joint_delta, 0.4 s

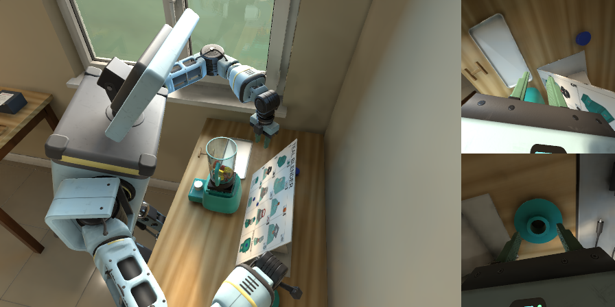R joints 110 62 -109 104 -95 70 -122, 464 -353 60, 1 1 -100, -25 -97 -1, 72. L joints 120 38 -102 96 96 -83 -83, 522 197 179, 1 0 -100, 65 -76 0, 36. Torso joints 449. Base. Camera 337 -618 1005, 4 68 -74, 100 -5 1

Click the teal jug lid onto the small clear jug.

R462486493475479463499500 B500500500
